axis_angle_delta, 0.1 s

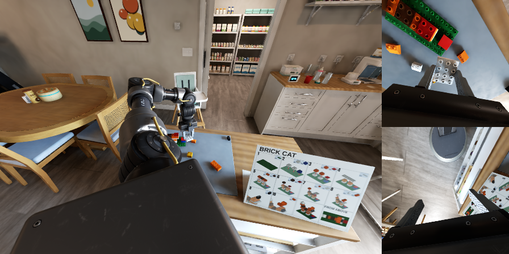R 364 -130 369, 0 0 -100, 0 100 0, 110. L 309 662 107, 0 0 -100, 100 4 0, 47. Base. Head 67 39. Camera 83 79 691, 30 72 -63, 92 -39 0

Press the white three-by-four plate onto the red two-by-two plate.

right position: 0.0 0.0 0.0
left position: -2.1 2.9 1.8; rotation: 0.02 0.05 -1.00 10.0; gripper: 3.7
base: 0.0 0.0 0.0
